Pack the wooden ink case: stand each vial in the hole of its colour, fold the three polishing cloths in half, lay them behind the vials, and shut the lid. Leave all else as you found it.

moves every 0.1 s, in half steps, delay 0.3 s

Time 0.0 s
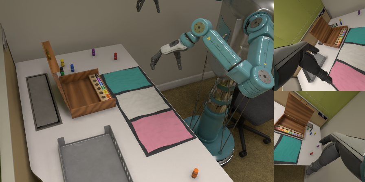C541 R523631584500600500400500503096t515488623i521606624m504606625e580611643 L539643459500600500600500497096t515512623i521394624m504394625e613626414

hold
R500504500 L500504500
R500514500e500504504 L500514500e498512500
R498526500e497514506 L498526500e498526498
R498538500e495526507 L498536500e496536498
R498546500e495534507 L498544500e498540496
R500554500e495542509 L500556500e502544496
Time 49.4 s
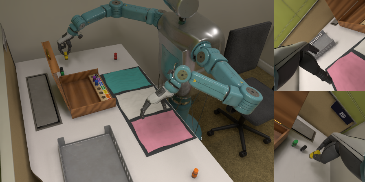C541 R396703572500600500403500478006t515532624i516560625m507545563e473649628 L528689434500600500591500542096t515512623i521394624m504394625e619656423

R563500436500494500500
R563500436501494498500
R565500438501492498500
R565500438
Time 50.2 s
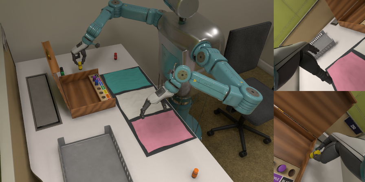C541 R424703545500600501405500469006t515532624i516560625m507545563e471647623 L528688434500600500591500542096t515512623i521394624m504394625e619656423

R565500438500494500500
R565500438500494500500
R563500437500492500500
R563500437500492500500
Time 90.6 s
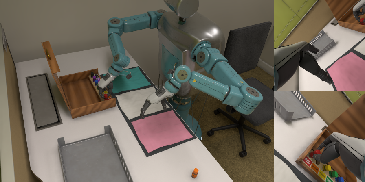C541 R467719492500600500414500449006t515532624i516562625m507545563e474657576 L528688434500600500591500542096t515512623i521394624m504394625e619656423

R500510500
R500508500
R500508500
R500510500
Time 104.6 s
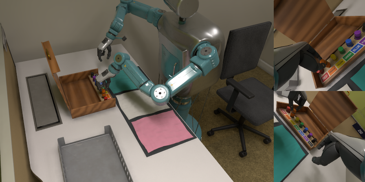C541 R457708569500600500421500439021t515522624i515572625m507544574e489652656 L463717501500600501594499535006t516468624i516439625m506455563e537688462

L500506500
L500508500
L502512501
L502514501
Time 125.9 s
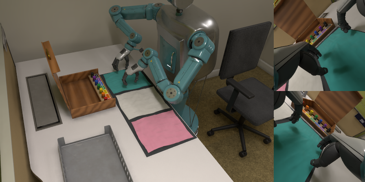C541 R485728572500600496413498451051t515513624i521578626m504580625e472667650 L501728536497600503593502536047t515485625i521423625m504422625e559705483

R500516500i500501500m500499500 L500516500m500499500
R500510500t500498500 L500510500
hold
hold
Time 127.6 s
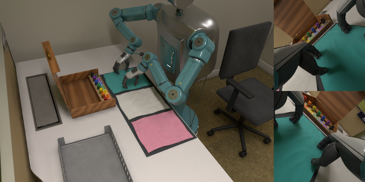C541 R486734572500600496413498451046t515516624i521577626m504577625e472671649 L501734536497600503593502536046t515484625i521422625m504423625e562707483

Rt500501501
Rm500500501 Lt501500500
hold
Rt500505500i500495500m500495500 Lt501495500i500505500m500505500
L501506498
R500504500t500506500i500495500m500494500 Li500505500m500505500
Ri500495500m500495500 Lt500495500i500505500m500505500
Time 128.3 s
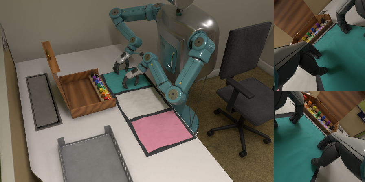C541 R486734572500600496413499451046t515516625i521577626m504577626e472671649 L501734536497600503593502536046t515484624i521423625m504423625e562707483

Rt501506500i500495500m500495500 Lt500499500i500505500m500505500
Rt501502500i500494500m500494500 L498506499i500505500m500506500
Ri500494500m500494500 Li500505500m500506500
Ri500494500m500494500 Li500505500m500506500
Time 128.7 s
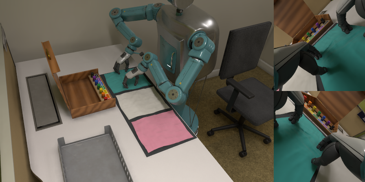C541 R486734572501600497413499451039t514517625i521571626m504572626e472671649 L501734536497600503593502536040t515483625i521429625m504426626e562707483

R499506502t501502499i500494500m500493499 Li500505500m500501499
Ri500494500m500493499 Lt500499500i500505500
R499504502500502500500i500494499m500493499 Li500505500
R499504502i500494500m500494500 Li500505500
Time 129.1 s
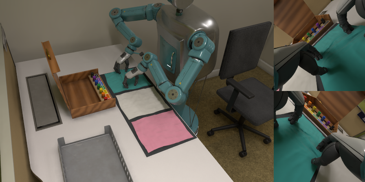C541 R486734571500600496413498451033t515516625i521562626m504567626e472671649 L501734536496600503593502536036t515484625i521436625m504430626e562707483

Ri500494500m500495500 Li500505500
R502506501i500495500m500494500 Li500505500
Ri500493499m500494499 Li500506500
R503506503i500494498m500499499 Li500506500
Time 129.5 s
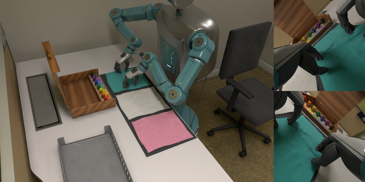C541 R485734571500600496413498451027t515517624i521556626m504561626e472671649 L501734536497600503593502536032t515482624i521441625m504430625e562707483

Rt500509499m500496498 Li500506499
Rt501521496i499490495m501493497 Lt501496500i500503499
Rt503531491i498484492m501489496 Lt501484497i499508496m500504499
Rt503530490i498483492m501490496 L501506498t503472493i499514493m500508498
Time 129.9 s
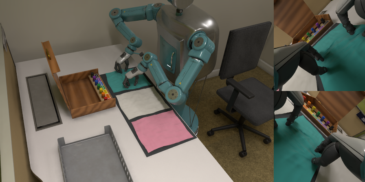C541 R485734571499600496413497451020t515518624i521549625m504558626e472671648 L501734536497600503593502536029t515482625i521447626m504430625e562707483

R500504500t503524491i498484492m500492497 Lt504465489i498518491m500511497
Rt503523491i498482490m500494498 Li499514493m500510497
Rt504524491m500493498 L500504500t503478492i499516492m500508498
R497506501t504523491m500492497 Lt504479492i498517491m501505499
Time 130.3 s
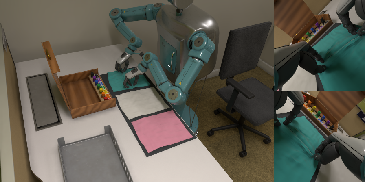C541 R486735572500600496413498451000t515534622i520544623m505548622e472671649 L501735536497600503593502536009t516469622i519458622m504433624e562707483

Rt504524490m500491496 L500504500t504477491m501505500
Rm501491496 L499506497t505476490m500505500
R499506504t505524490 Lt505476490
Lt505475490m500504499
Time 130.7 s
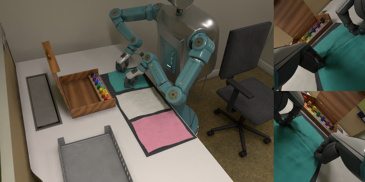C541 R486735571500600496413498451000t514537622i520542622m504547623e472671648 L501735536497600503593502536000t514463622i520457623m504444621e562707483

Lt505475489m500504498
Lm500504498
Lt506475489
R499504504
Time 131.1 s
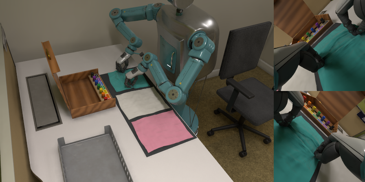C541 R486735571500600496413498451000t513537622i520542622m506547624e472671648 L501735536497600503593502536000t513463622i520457623m504447622e562707483

L499504497
R499506502 Lm501504499
hold
L499506497
Lt506475489m500505498
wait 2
L501504498
hold
L499506497
hold
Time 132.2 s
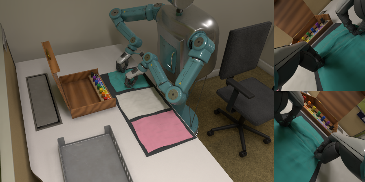C541 R486734571500600496413498451000t513537622i520542623m506547624e472671648 L501735536497600503593502536000t513461622i521457623m504447623e562707483

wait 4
L501504498
hold
hold
R499496504 L499494497
R499486504 L499484496
R499478502m499491495 L501476498
R500474500 L500474500
R500474500 L500474500
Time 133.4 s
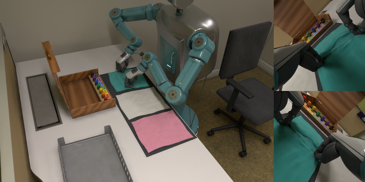C541 R486734572500600496413498451000t513537622i520542622m506547624e472671649 L501734536497600503593502536000t512461622i521457623m504447623e562707483

R500476500t506524489m501490495 L500474500
R500476500 L500474500
R500476500 L500474500
R499478502 L501476498498498499500
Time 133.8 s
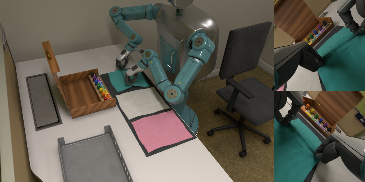C541 R486729572500600496413498451000t512538622i520542623m503546624e472668649 L501729536497600503593502536000t512461622i521457623m504447623e560706483

R499480502 L501480498
R498488499 L500488500
hold
hold
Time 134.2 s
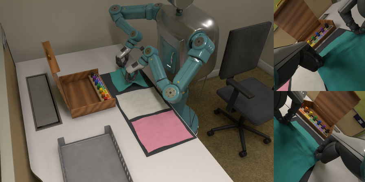C541 R486724572500600496413498451000t513538622i520542623m505546625e471666649 L501723536497600502593502537000t512461622i521457623m504447623e557705484

hold
R495488496 L494488498
R490474493 L487476494
R486466490 L484468491
R485466489 L484466491502502501500e481480494
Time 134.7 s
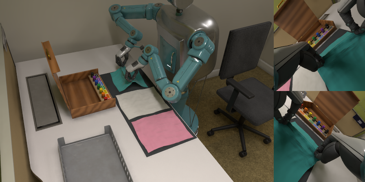C541 R485723572500600496413498451000t513538622i520542623m505546625e471665649 L501722536497600502593502537000t512461622i521457623m504447623e556704484

R483466488 L482464490e481478492
R483466488 L483466488
R483466488 L483468488
R483468488 L481468488e478470491
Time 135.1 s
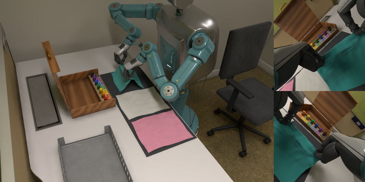C541 R483716570500600496413498451000t513538622i520542623m505546625e470661649 L498716534497600503593502536000t512461622i521457623m504447623e553701484

R479466487 L481468488e476458482
R479468485 L479468487e480452477
R479468485 L479470487e482452478
R479470485 L479470485e484452478
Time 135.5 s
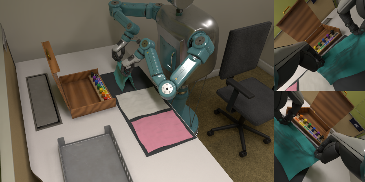C541 R479709568500600496413498451000t513538622i520542623m505546625e470656648 L495709532497600503593502536000t512461622i521457623m504447623e549696482

R479470485 L479470485e488452479
R481472488 L481470488e489452482
R482476490 L485476489e492462485
R486484491 L488484492e495472490
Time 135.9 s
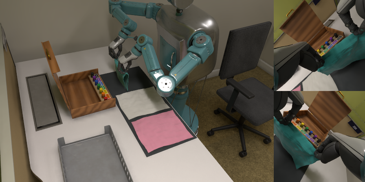C541 R475702565500600496413498451000t513538622i520542623m505546625e469652647 L490702529497600503593502536000t512461622i521457623m504447623e545686477

R493490496 L493492496
L499496497
R500500500
L500500500
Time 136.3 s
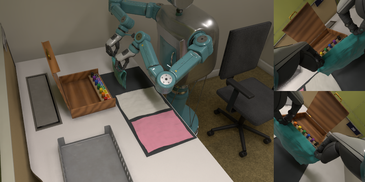C541 R471697562500600496413499451000t513538622i520542623m505546625e469649646 L487697527497600503593502536000t512461622i521457623m504447623e543678474

hold
hold
hold
hold
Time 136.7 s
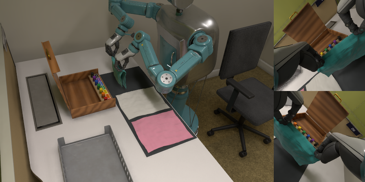C541 R471697562500600496413498451000t513538622i520542623m505546625e469649646 L486697526497600503593502536000t512461622i521457623m504447623e543677474

hold
hold
hold
hold
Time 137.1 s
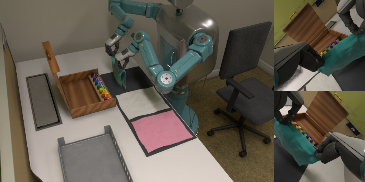C541 R471697562500600496413498451000t513538622i520542623m505546625e469649646 L486697526497600503593502536000t512461622i521457623m504447623e543678474

hold
hold
hold
hold
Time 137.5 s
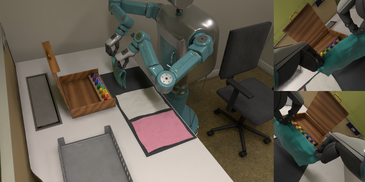C541 R471697562500600496413498451000t513538622i520542623m505546625e469649646 L486697526497600503593502536000t512461622i521457623m504447623e543678474

hold
hold
hold
hold
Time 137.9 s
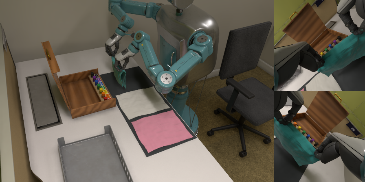C541 R471697562500600496413498451000t513538622i520542623m505546625e469649646 L486697526497600503593502536000t512461622i521457623m504447623e543678474

hold
R512500508502500494500 L512500508502500494500e495486496
R525498514505498489500 L524498516504500489500e491474495
R533496521509498486500 L533496521505500485500e491470495
R537496522509500484500 L537498522507502483500e492470498
R541498523509500484500 L541498523508502481500e492470498
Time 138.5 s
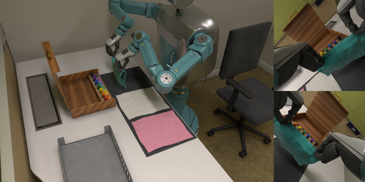C541 R472697563502600497413500451000t513538622i520542623m505546625e469649646 L487697527498600504593500536000t512461622i521457623m504447623e543677474

R540498525509500484500 L541498523506500481500e490470499
R540498525509500484500 L540496525505500483500e489470501
R540498525510498482500 L540498525507500483500e491472501
R541498523510498482500 L540498525508500481500e493472502
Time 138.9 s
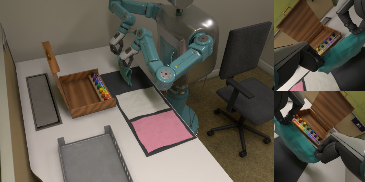C541 R480696567512599503414512451000t513538622i520542623m505546625e470647647 L496696532510599508593488535000t512461622i521457623m504447623e541670473

R541498523509500484500 L540498525506502481500e493470502
R541498523509500484500 L540498525506502481500e493470502
R538502524510500482500 L539500523508500481500e494472500
R526512518509500484500 L528512517507500483500e499478497
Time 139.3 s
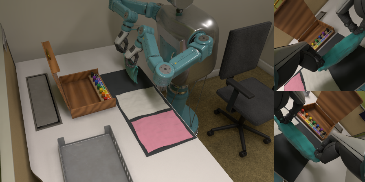C541 R489696573524597510416526452000t513538622i520542623m505546625e470646648 L505696537522597513590475534000t512461622i521456623m504447623e539664473

R514524510509498486500 L514524510507500485500e503484497
R494534498 L494534500e506488494
R478542491503500497500 L476540490501500496500e507492492
R467542486 L467542484e506504494
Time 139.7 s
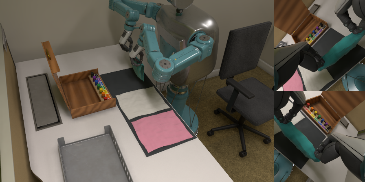C541 R497696578535592516420539454000t513538622i520542623m505546625e470647649 L513697542535592517587462532000t512461622i521456623m504447623e538658473

R465542483 L465540483e506514495
R465540483 L465540483
R465540483 L464540482
R465538483 L464538482
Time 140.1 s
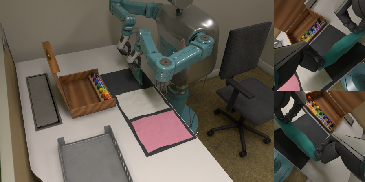C541 R494704577539590519422543455000t513538622i520543623m505546625e470651649 L510704541539590518585457532000t512461622i521457623m504447623e539657472

R465536483 L465536483
R469532486 L469534486e501526503
R473528487 L473530487e501526503
R478522489 L480522490
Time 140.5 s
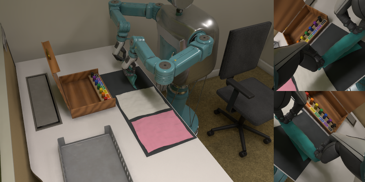C541 R486713573539590519422543455000t513538622i520543623m505546625e470656647 L502713537539590518585457532000t512461622i521457623m504447623e540661472

R485516493 L485516493
R492510498
L498502499
hold
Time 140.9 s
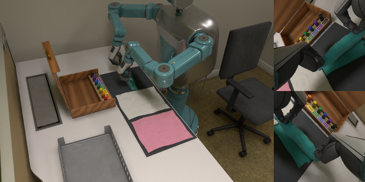C541 R480719570539590519422543455000t513538622i520543623m505546625e469659645 L496719534539590518585457531000t512461622i521457623m504447623e540666472

hold
hold
R491506495 L491508495
R484514491 L482516490
R478520489498500499500 L478520489
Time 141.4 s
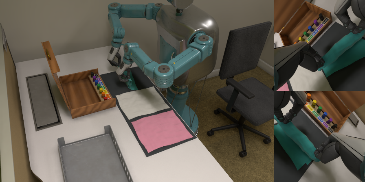C541 R479720570539590518422543455000t513538622i520543623m505546625e469660645 L495720534539590518585457531000t512461622i521457623m504447623e540666473

R478522491 L478520489
R478520491499500502500e500504494 L478520491499500502500
R478520489499500502500e499500489 L478520491
R478518489 L478520489501500504500
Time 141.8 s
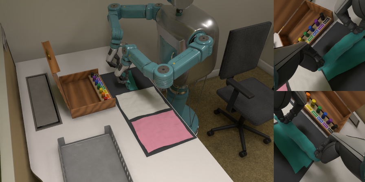C541 R476723568539590518422543454000t513538622i520543623m505546625e469662644 L492723532539590518585457532000t512461622i521457623m504447623e540668473

R478518489497500503500 L476520488
R478518489496500505500 L477518487499500504500
R478518491496502505500 L478516489496500505500
R480514492498502506500 L480514490498500506500
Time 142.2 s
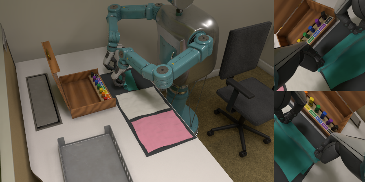C541 R472727566539591518422542454000t513538622i520542623m505547625e469662642 L487727531537591518585459531000t512461622i521457623m504447623e540669474

R483512493498500506500 L483512493498500506500
R491506495 L491508495
R496502499 L496502499
hold
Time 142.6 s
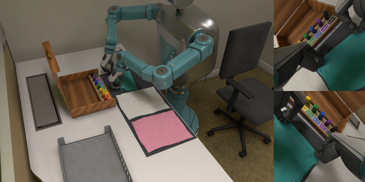C541 R467731564535592515420538454000t513538622i520542623m505547625e469664641 L483731528535592517587461532000t512461622i521457623m504447623e539671475

hold
Rt505523491i498485491 Lt506477490
Rt504516494i499493496m499497496 Lt505484494i499506497m500500499
Rt503500500i501511502m499511499 Lt504501500i501491501m500492501
Rt502488503i502524504m499518500 Lt503513502i501481502m500486502
Rt502485503i500519502m500515500 Lt502514502i501480501m500487502
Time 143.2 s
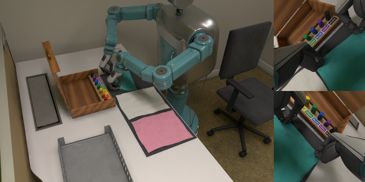C541 R466731563534593515420537453000t513538622i520542623m505547625e469664640 L481732527533593517587463532000t512461622i521457623m504447623e539671475

Rt501489502i499514500m500511501 Li500485501m500493502
Lm500498501
Ri499503500
hold
